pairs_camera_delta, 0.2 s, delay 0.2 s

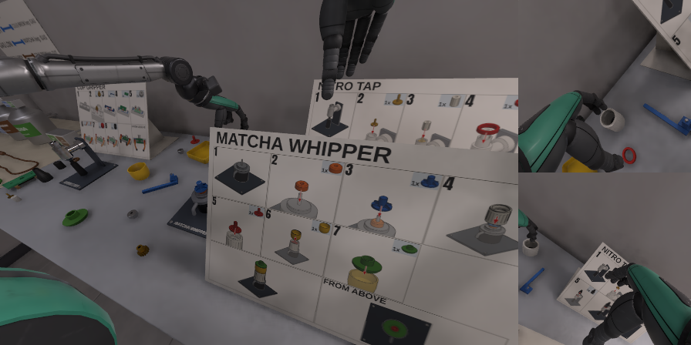R 113 -147 272, 9 76 64, 36 -62 69, 96, tips 15 -12 123, 21 106 124, 4 106 125, -13 107 122, -28 104 102. L -81 -118 538, 10 76 64, -65 54 -54, 80, tips 15 1 124, 24 -94 125, 6 -94 125, -10 -40 66, -21 -39 60. Base. Head 22 27. Camera 1203, -9 -76 -64

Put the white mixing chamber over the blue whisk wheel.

R: position x=+0 y=+0 z=+0 | L: position x=+33 y=-17 z=+67 rotation rx=+0.1 ry=-3.2 rz=-2.3 thumb thumb_x=+0 thumb_y=+0 thumb_z=+0 index index_x=+0 index_y=+0 index_z=+0 middle middle_x=+0 middle_y=+0 middle_z=+0 ring ring_x=+0 ring_y=+0 ring_z=+1 little little_x=+0 little_y=+0 little_z=+0 | base forward=+0 left=+0 turn_left=+0.0
